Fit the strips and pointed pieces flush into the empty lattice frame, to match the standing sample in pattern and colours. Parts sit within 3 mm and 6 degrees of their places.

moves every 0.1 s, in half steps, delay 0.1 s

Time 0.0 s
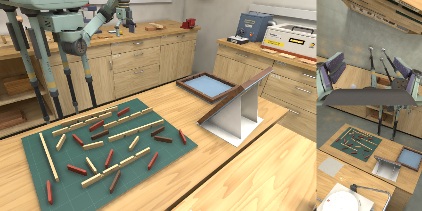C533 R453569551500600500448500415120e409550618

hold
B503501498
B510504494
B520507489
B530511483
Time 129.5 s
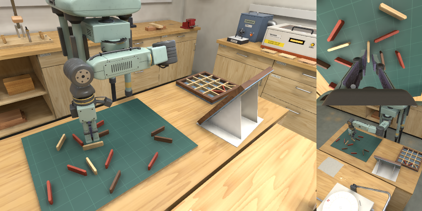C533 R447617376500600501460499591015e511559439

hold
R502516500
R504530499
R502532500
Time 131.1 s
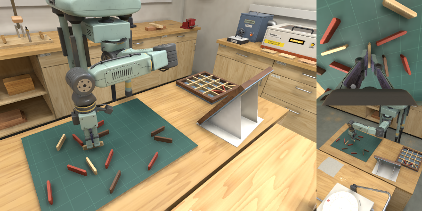C533 R447624375500600500459500591007e512562438

R507460505500498500500
R531452523500494500500e519474535
R557454544500488500500e539472564
R579472560500482500500e552482584
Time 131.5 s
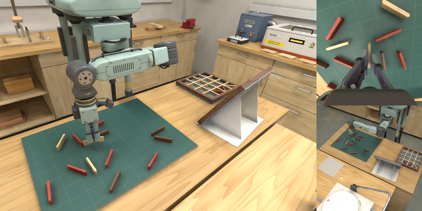C533 R449617377500600500458500591007e513559441

R588488567502480500500e554492592
R590498568502480500500e553500598
R590500568502480500500e545504599
R593500570502478500500e542508606
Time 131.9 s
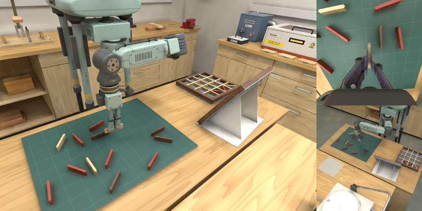C533 R467613391500600499446501584007e524556461

R590500568502478500500e532504606
R590502568502480500500e526506607
R590502568502480500500e518510606
R590500568502480500500e511514604
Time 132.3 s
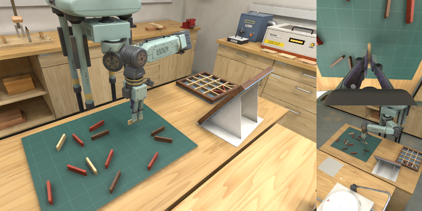C533 R486613406500600500433500574007e531558484

R590500568502480500500e505514603
R590500568500480500500e499514600
R591502570500480498500e492514599
R590502568502480498500e488514590
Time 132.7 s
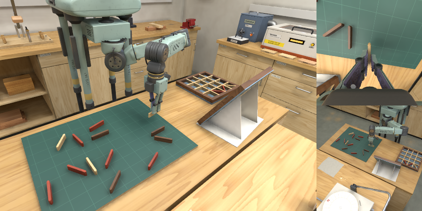C533 R505613420500600500423500564007e532561506

R592500568502478500500e485514580
R593500570502478500500e480512579
R591500570500480500500e478512569
R593500570500480498500e477512563
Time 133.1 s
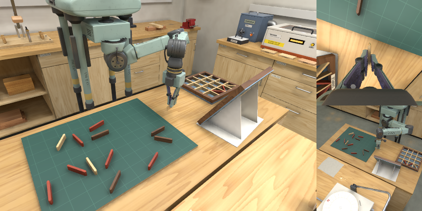C533 R524614435500600500414500551007e529564525

R590500566502478498500e478508555
R588500567502478500500e480510546
R590500566500480500500e481510540
R592500568500480498500e482510536
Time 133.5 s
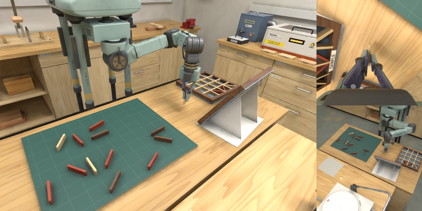C533 R543614450500600500407500537007e524567537

R590500568502480498500e485504527
R591500570502480498500e486500523
R588500567500480498500e491504516
R588504567500480498500e496506509
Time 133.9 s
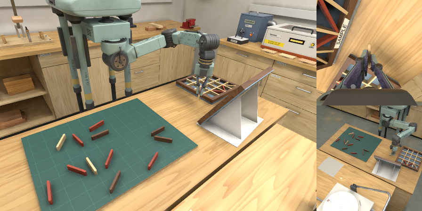C533 R564614467500600500402500521007e520569545

R581510560502482500500e499508504
R559516542502486498500e502506500
R538520527502492498500
R516516511500496498500
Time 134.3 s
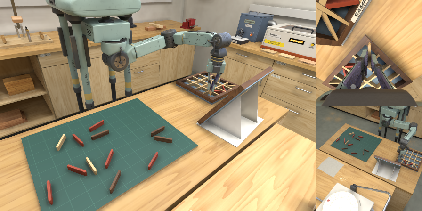C533 R578615478499600500401499510007e520570545

R507506503
hold
hold
hold
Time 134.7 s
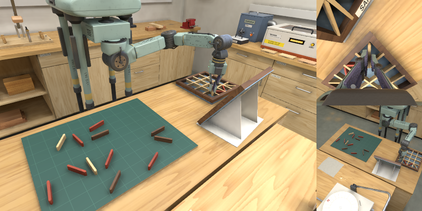C533 R580617479500600500400500508007e520572545

hold
R500502500
R498506500
R498510500
R500510500
R500510500
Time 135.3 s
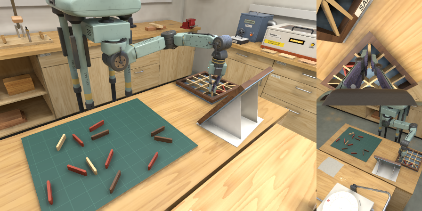C533 R580619479500600500400500508007e520572546

R500510500
R498510500
R498510500
R498510500
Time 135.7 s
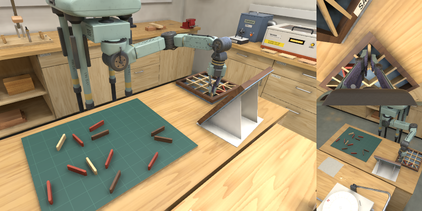C533 R580621479500600500400500509007e520573546

R500510500
R500512498
R500510498
R500508500
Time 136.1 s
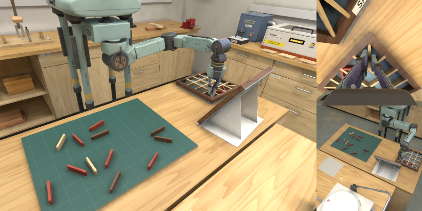C533 R580623479500600500400500508007e520575546

hold
hold
R498502500500500502510
R498502500500500502505
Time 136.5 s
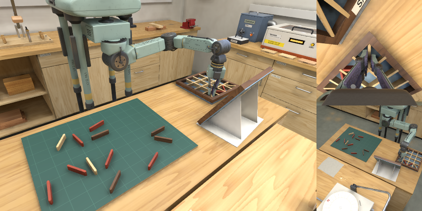C533 R580623479501600500400501508007e520575546

hold
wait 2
R500498500
R500490500
R502482500
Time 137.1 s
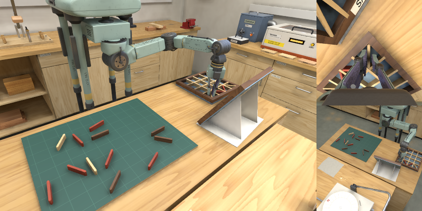C533 R580623479500600500400500508012e520575546

R497476496500502500503
R490470488e499476494
R474468470500502500500
R455474445500504500500
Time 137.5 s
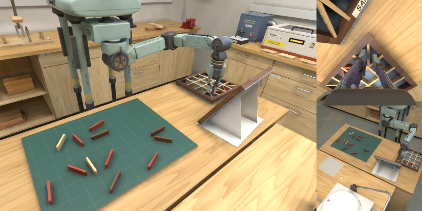C533 R579619478500600500400500509015e520572545

R441484426500506500500
R436494419500508500500e515488471
R433498417500508500500e516486466
R433498417500506500500e519490460
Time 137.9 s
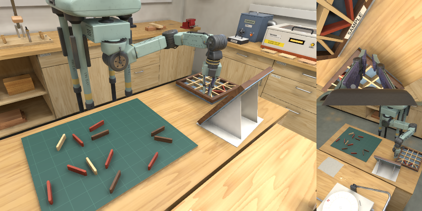C533 R568615464500600500401500513015e523569541

R433500415500506502500e522492453
R435500413498508502500e523492447
R434500411498508500500e523492441
R436500410500508500500e522492435
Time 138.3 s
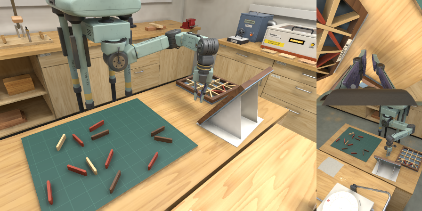C533 R554615446500600501402500518015e527567531

R436500410500506500500e521490427
R439500412500506502500e518492425
R441500412498508500500e515492420
R442500409498508500500e511492417
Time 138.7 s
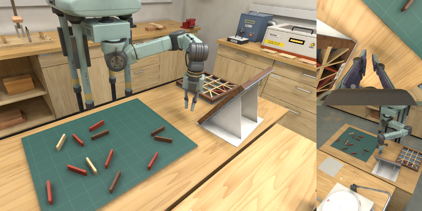C533 R541615427500600501403500523015e532565516

R442500407498508500500e508494411
R444500407500506500500e503494408
R444500407500506500500e498494405
R445500404498506500500e492496404
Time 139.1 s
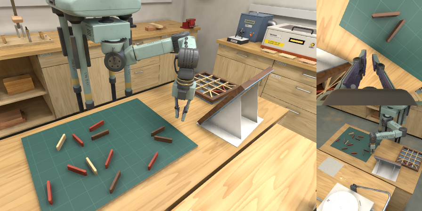C533 R529615408500600501404500528015e534563497

R448500408498508500500e488500407
R448500406498508500500e482500404
R448500406498506500500e476500403
R450500406500506498500e470504404
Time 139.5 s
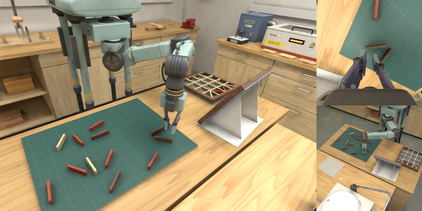C533 R516615385500600501406500534015e530563471

R452502407500506498500e464504407
R452506409498506500500e461506412
R462510426498506500500
R474516448
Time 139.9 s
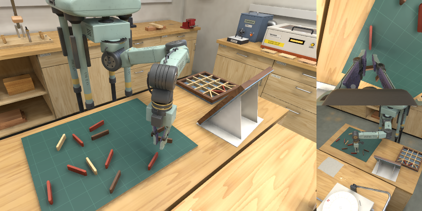C533 R507615368500600501407500537015e524563455

R487516472498502498500
R496508489
hold
hold
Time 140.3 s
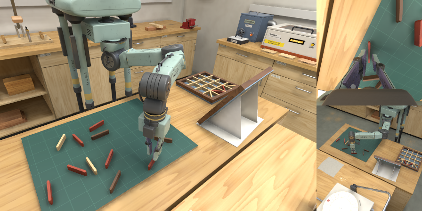C533 R503618360501600501408500539015e520565448

R502514500
R502526500
R500532502
R500526502
